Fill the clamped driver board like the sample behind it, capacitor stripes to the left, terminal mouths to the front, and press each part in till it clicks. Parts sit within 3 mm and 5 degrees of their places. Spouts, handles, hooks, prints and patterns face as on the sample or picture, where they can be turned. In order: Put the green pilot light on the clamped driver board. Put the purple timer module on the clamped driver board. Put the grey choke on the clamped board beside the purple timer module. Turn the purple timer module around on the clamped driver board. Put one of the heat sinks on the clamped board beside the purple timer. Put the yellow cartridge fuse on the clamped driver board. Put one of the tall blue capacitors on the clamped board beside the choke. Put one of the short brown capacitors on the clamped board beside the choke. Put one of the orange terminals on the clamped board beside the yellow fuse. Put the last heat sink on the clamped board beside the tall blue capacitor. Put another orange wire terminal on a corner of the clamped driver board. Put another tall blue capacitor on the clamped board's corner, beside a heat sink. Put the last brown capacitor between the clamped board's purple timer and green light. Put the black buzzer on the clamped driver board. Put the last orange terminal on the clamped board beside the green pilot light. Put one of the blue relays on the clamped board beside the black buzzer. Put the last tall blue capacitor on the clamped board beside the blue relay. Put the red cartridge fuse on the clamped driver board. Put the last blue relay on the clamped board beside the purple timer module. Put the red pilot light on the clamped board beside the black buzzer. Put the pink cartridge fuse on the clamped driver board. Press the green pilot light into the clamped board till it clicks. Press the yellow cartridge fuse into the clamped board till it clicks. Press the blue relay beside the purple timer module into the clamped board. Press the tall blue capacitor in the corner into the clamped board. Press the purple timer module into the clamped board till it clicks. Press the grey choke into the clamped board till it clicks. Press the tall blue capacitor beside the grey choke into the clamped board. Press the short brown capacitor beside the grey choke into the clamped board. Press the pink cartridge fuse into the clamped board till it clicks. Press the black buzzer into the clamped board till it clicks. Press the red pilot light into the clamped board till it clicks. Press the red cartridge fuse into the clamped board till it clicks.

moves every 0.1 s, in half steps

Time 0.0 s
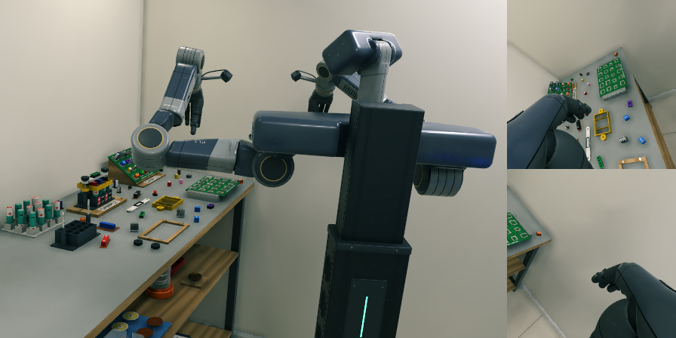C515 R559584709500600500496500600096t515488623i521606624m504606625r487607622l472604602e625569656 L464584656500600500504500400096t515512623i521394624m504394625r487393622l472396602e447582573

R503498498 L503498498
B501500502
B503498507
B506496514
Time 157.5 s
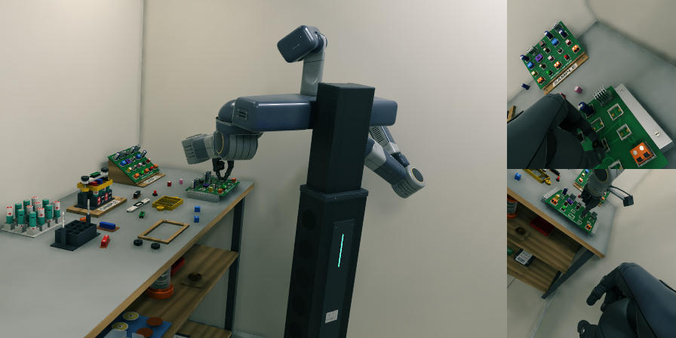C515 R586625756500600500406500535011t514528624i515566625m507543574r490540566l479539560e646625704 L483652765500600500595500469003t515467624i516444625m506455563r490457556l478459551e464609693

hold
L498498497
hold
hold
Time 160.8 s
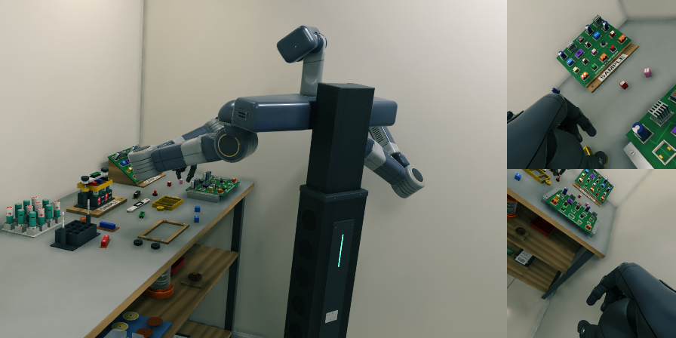C515 R586625756500600500406500535011t514528624i515566625m507543574r490540566l479539560e646625705 L447645725495600506587508451012t515472624i515434626m507457574r490459565l479461559e429613646

L415500401496508498500e484502357
L415498401496508498500e499500355
L412498401497508499500e515500350
L413498402497508499500e530498360
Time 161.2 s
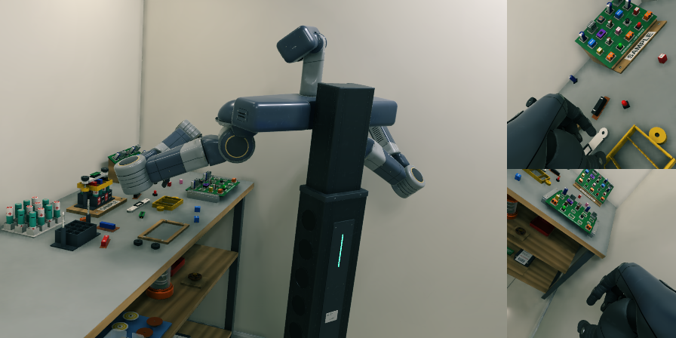C515 R586625756500600500406500535011t514528624i515566625m507543574r490540566l479539560e646625705 L429645704497600504583505445012t515472624i515434626m507457574r490460566l479461559e428614614

L415500401497508499500e543496371
L415500401499508498500e552492382
L414500400499506498500e556490401
L414498400497506499500e554490418
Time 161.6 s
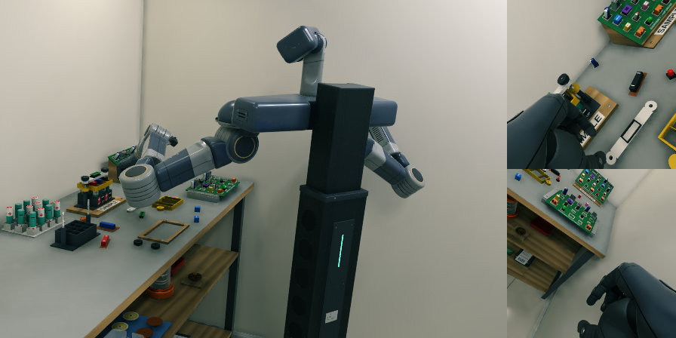C515 R586625756500600500406500535011t514528624i515566625m507543574r490540566l479539560e646625705 L411645683498600503580503440012t515472624i515434626m507457574r490460566l479461559e439612588

L415498401497508499500e550488434
L416500403497510499500e545490446
L420508406497510499500e536494463
L425518411497508499500e527500475
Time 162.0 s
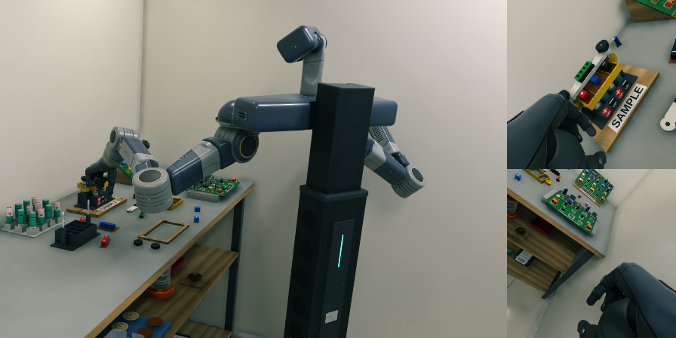C515 R586625756500600500406500535011t514528624i515566625m507543574r490540566l479539560e646625705 L392646662499600501576501435012t515472624i515434626m507457574r490460566l479461559e449611576

L440538428497506499500e521512488
L456552449e517522497
L478546474500502500500e512520500
L494528490500502500500
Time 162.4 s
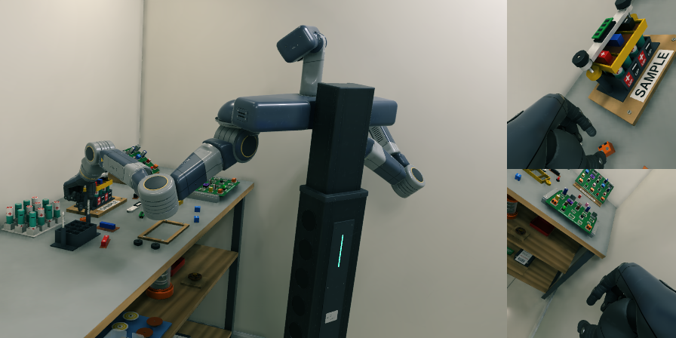C515 R585625756500600500406500535011t514528624i515566625m507543574r490540566l479539560e646625705 L382655650501600500574500433012t515472624i515434626m507457574r490460566l479461559e453614575

L501512497
hold
L502498499
hold
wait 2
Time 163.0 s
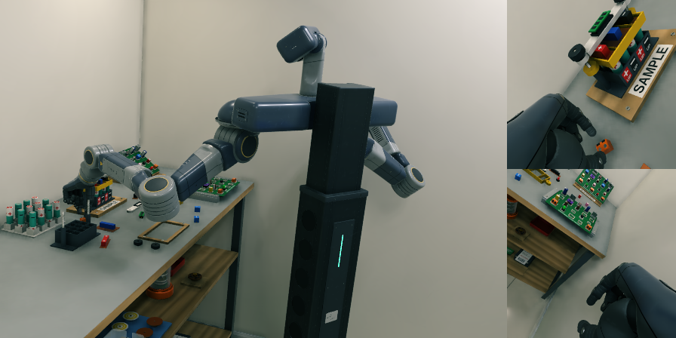C515 R586625756500600500406500535011t514528624i515566625m507543574r490540566l479539560e646625705 L382657650500600500574500432012t515472624i515434626m507457574r490460566l479461559e453615575

hold
L503498501
hold
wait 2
L503506498
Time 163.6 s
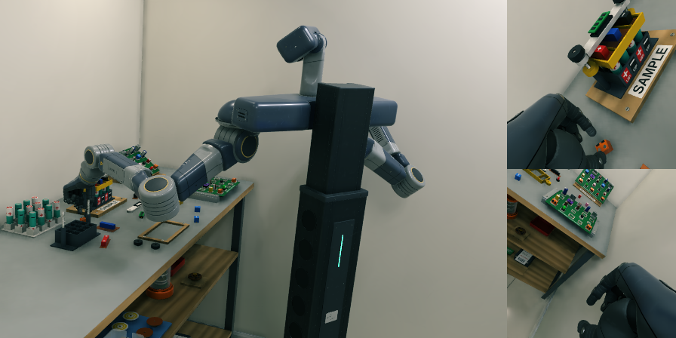C515 R586625756500600500406500535011t514528624i515566625m507543574r490540566l479539560e646625705 L382657650500600500574500432012t515472624i515434626m507457574r490460566l479461559e453615575

L504512495
L504514495
L503514498
L502512499
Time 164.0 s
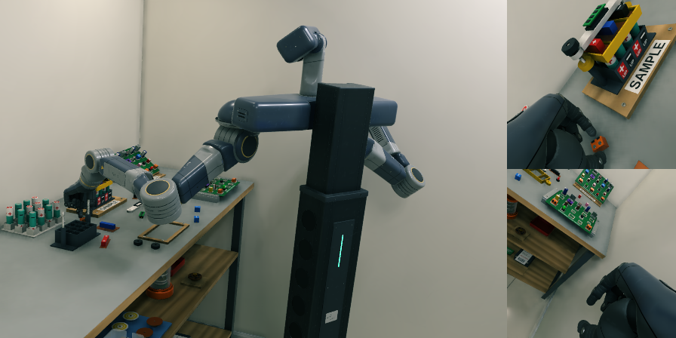C515 R586625756500600500406500535011t514528624i515566625m507543574r490540566l479539560e646625705 L383660650500600500574500432012t515472624i515434626m507457574r490460566l479461559e454616575

L502508499
hold
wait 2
Lt500495500i501506500
L500500500
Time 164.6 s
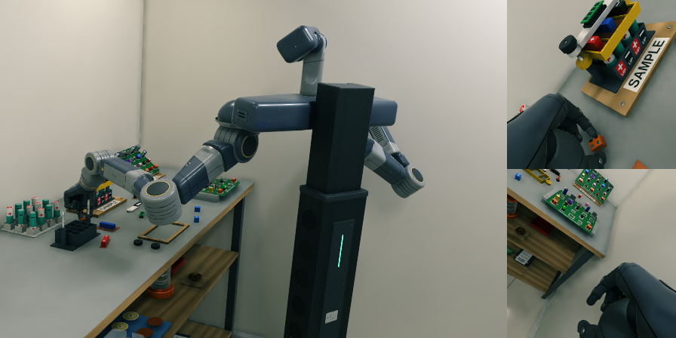C515 R586625756500600500406500535011t514528624i515566625m507543574r490540566l479539560e646625705 L383661650500600500574500432011t515471624i515435626m507457574r490460566l479461559e455617575

Lt500495500i501507500
Lt500496500i501507500
Lt500496500i501507500
Lt500497499i500504498m500500499
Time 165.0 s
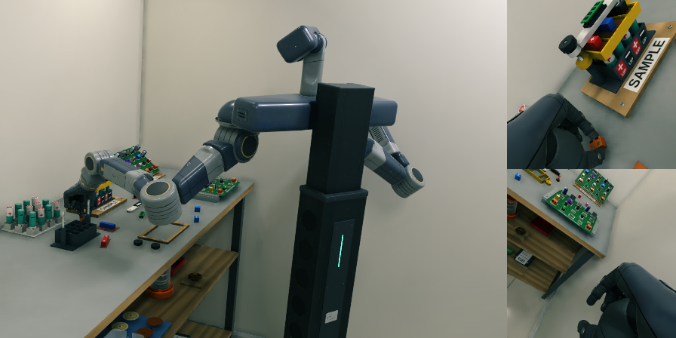C515 R586625756500600500406500535011t514528624i515566625m507543574r490540566l479539560e646625705 L383661650500600500574500432004t515467625i516441627m507457575r490460566l479461559e454617575

L503494498t501492497i501508496m500500497r500500498l500500498
L505486501498504501500t501488496i501510495r500500497
L517466513499514503500m500500497r500500497l501500497
L534448531500526500500i502511497m500500497r500500497
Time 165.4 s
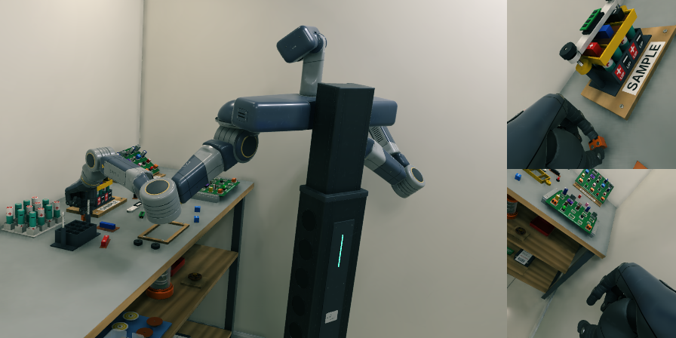C515 R585625756500600500406500535011t514528624i515566625m507543574r490540566l479539560e646625705 L384657651499600500571500429002t515466624i516442625m507456571r490460563l479461557e454616575

L556440553500542500500m500500497r500500497l501500498e479470503
L573444571500554500500m500500497r500500497l500500498e473472509
L584462581502560499500e468484521
R502500499 L589480585501564497500m500500497r500500497l500500498e464496533
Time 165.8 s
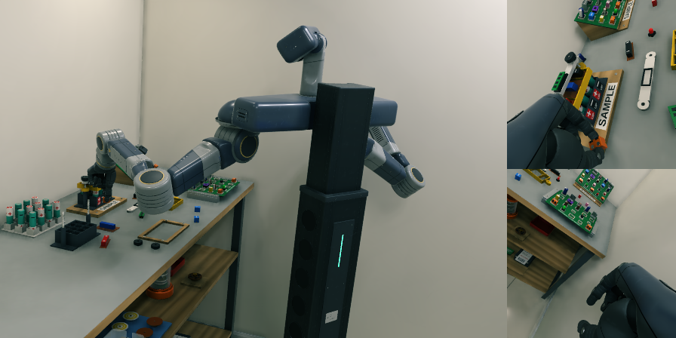C515 R586625756500600500406500535011t514528624i515566625m507543574r490540566l479539560e646625705 L399646665499600500540500408002t515467624i516442626m507456568r490460560l479460555e448611577

L592492587499564498500e457500546
L592498587500564500500m500500497r500499498l500499498e455502554
L592500587502564499500e453502562
L591500586502564499500m500499498r499499499l500499499e451500575
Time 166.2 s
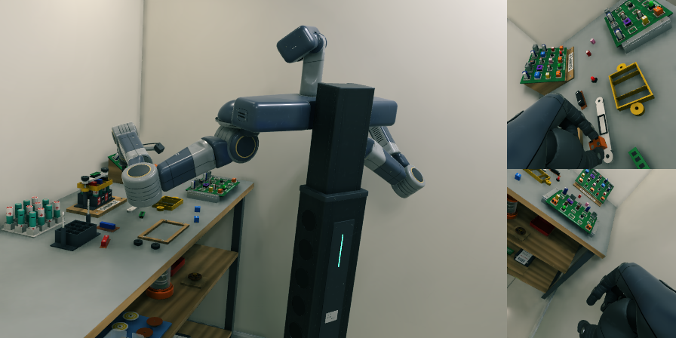C515 R586625756500600500406500535011t514528624i515566625m507543574r490540566l479539560e646625705 L419646685500600500492500400002t515467624i516442626m507456565r491459558l479460552e438610588

L591498586500564500500e451498586
L590498587500564500500m500499498r500499499l500499499e452494600
L590500587501562497500e458494610
L591500586501562497500e467496619
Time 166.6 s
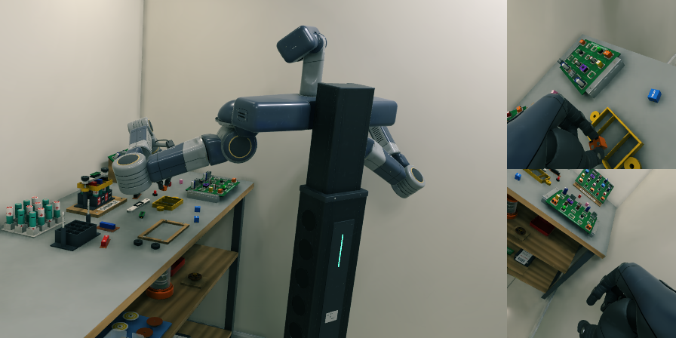C515 R586625756500600500406500535011t514528624i515566625m507543574r490540566l479539560e646625705 L438646704500600499446499416003t515467624i516442626m507455563r490458557l478459551e428609609

L591498586500564500500t502489497r499499499e477492627
L591498586500564500500e488486639
L592498587502564499500e505488643
L592498587502564499500e521486647
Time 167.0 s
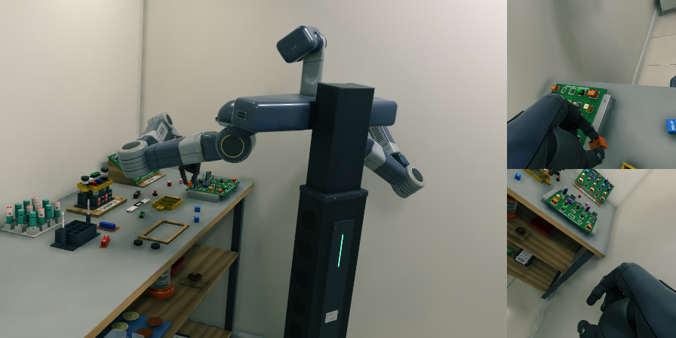C515 R586625756500600500406500535011t514528624i515566625m507543574r490540566l479539560e646625705 L458646724500600499413500451003t515466624i516442626m507455562r490458556l478458551e425607639

L592500587500562500500e539482651
L591500586500562500500e558478651
L589498582503564501500e576472648
L585500578503562501500e596472636
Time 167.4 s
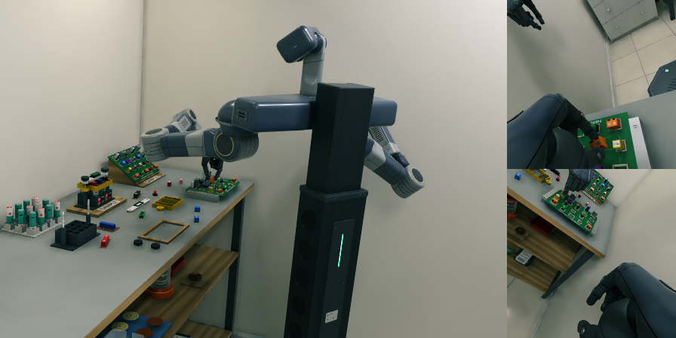C515 R586625756500600500406500535011t514528624i515566625m507543574r490540566l479539560e646625705 L477646743500600499400500497003t515466624i516442626m507455562r489458556l478458551e437602672

L569512564502550499500e597478610
L549526545500538500500e589492578
L527528523501522502500e558502545
L511524507503510501500e527506519
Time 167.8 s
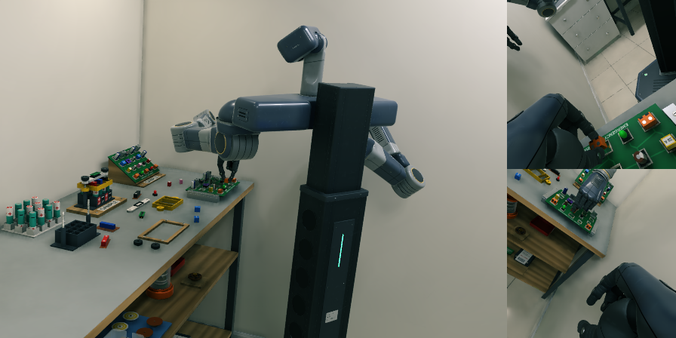C515 R586625756500600500406500535011t514528624i515566625m507543574r490540566l479539560e646625704 L489650754500600499404500526003t515466624i516442626m507455562r489458556l478458551e455599690

L500514500
hold
L499498498500500500500
L501498497
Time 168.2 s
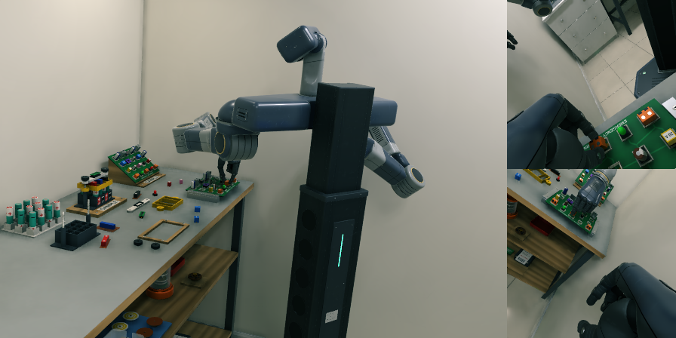C515 R586625756500600500406500535011t514528624i515566625m507543574r490540566l479539560e646625704 L489652754500600500404500528003t515466624i516442626m507455562r489458556l478458551e456600691

hold
hold
L501504497500494500500
L502508499501492497500
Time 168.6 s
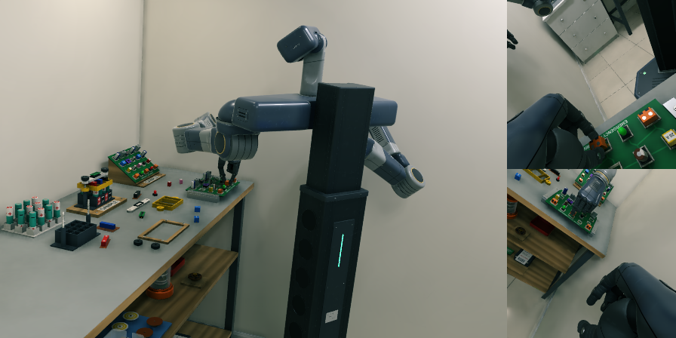C515 R586625756500600500406500535011t514528624i515566625m507543574r490540566l479539560e646625704 L489652754500600499404500526003t515466624i516442626m507455562r489458556l478458551e455600690

L502508499501494497500
L501508497
L501508497
L499506498
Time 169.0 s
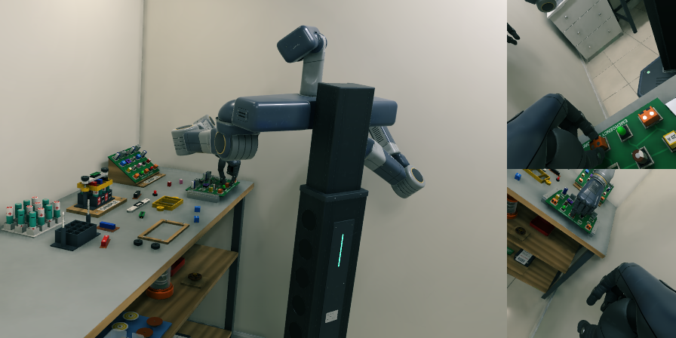C515 R586625756500600500406500535011t514528624i515566625m507543574r490540566l479539560e646625704 L489655755501600499403501524003t516467624i516443626m507455562r489458556l478458551e455602690

L501504497
hold
hold
L501510497t502485495i502513495m500500501r500499500
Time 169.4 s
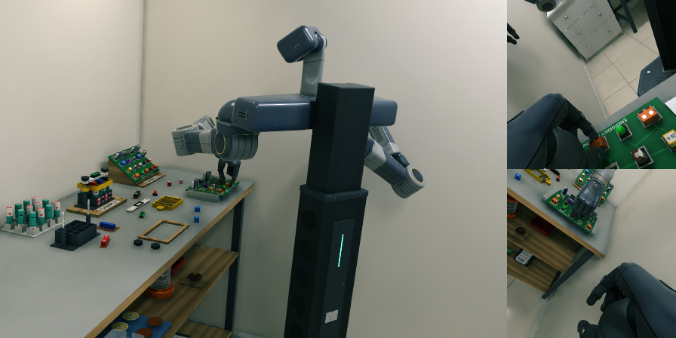C515 R586625756500600500406500535011t514528624i515566625m507543574r490540566l479539560e646625704 L489655755501600500403501524003t516467624i516443626m507455562r489458556l478458551e455602690

L501520497t503475490i504523489m500500502r500500501l500500501
L501526497t504467485i506530484
L500530496m499500500
L499530498i506530484m500500499r500499499l501500499
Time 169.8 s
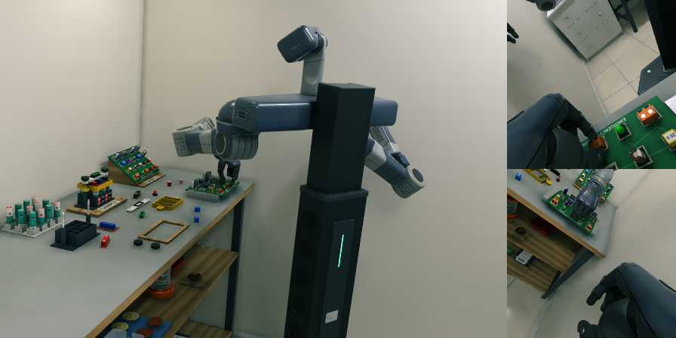C515 R586625755500600500406500535011t514528624i515566625m507543574r490540566l479539560e646625704 L490656755501600500403501524002t515467624i516444625m507455564r490458557l478458552e456603690

L499530498m500500499
hold
hold
hold
L501512497t502483494i503516493
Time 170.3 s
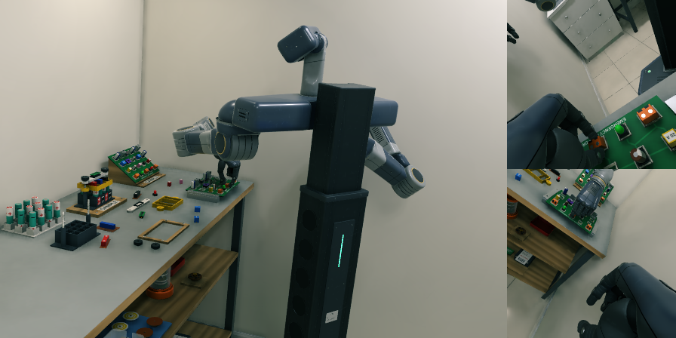C515 R586625755500600500406500535011t514528624i515566625m507543574r490540566l479539560e646625705 L490656755501600500403501524002t516467624i516444625m507455563r490457556l478458551e456603690

L501496497t500501500i500501500
L501494497t500501500i499499500
Lt500502500i499498500
Lt500503500i500497500
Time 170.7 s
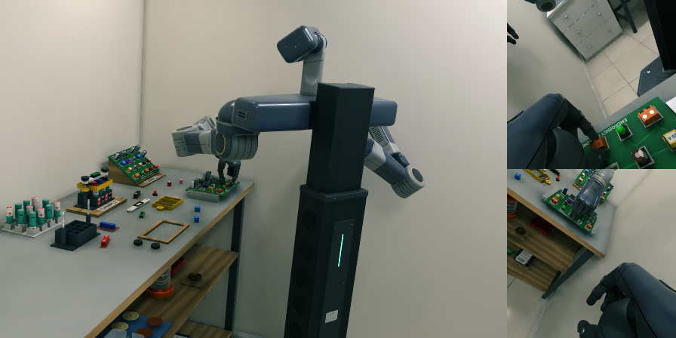C515 R586625756500600500406500535011t514528624i515566625m507543574r490540566l479539560e646625705 L490655755501600499403501524007t516470625i516442625m507455563r490457556l478458551e455603690

L498496497t499506500i499491500m500500502r500501502l500501501
L497486495t499506500i499491500m500499504r500500504l501503503
L495472487501498502500t499503500i499493500m500501504r500501505l500502505e482484492
L485456462501494502500m500502507r500501503l500501503
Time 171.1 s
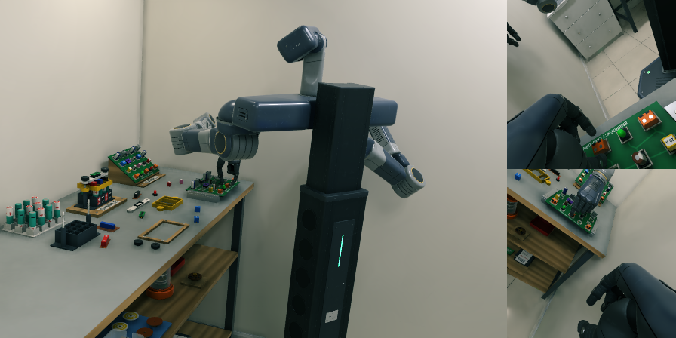C515 R586625756500600500406500535011t514528624i515566625m507543574r490540566l479539560e646625704 L489651753500600500403500523017t515476625i515433625m507455567r490458561l478461555e453601689

L474450436500490500500r500503504l500500502
L462464407499486498500t500499500m499499503l501500502
L453486384499484498500m499500502r500501503e413524386
L449498372500484500500m500500502r500500502l500500502e421522372
